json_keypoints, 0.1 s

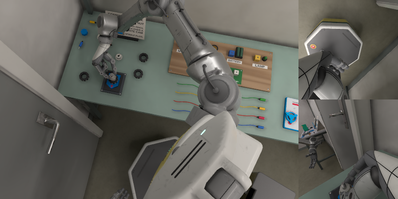R 531 -239 875, -69 28 -67, 42 91 -5, 10, tips 15 29 134, 18 63 135, 7 49 67, -11 46 61. L 216 181 728, -13 -99 2, 16 -1 99, 104, tips 9 10 133, 25 -112 135, 6 -113 135, -11 -113 131. Base. Camera 162 35 1920, 14 -25 -96, -85 -52 1
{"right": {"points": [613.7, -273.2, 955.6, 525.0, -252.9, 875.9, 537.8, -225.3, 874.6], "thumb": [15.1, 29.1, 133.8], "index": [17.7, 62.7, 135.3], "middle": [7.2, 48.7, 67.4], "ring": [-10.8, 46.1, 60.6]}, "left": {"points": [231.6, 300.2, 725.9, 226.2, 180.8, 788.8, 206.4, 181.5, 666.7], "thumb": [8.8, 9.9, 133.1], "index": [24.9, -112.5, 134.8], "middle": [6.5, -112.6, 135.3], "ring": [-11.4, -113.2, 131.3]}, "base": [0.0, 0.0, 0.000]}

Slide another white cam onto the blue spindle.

{"right": {"points": [613.3, -272.9, 937.8, 526.9, -247.9, 857.7, 535.4, -229.8, 856.8], "thumb": [17.0, 43.8, 129.9], "index": [19.7, 48.9, 130.2], "middle": [7.2, 48.7, 67.2], "ring": [-10.7, 45.3, 61.1]}, "left": {"points": [231.7, 300.1, 726.0, 226.3, 180.7, 788.8, 206.5, 181.4, 666.7], "middle": [6.5, -112.5, 135.3]}}
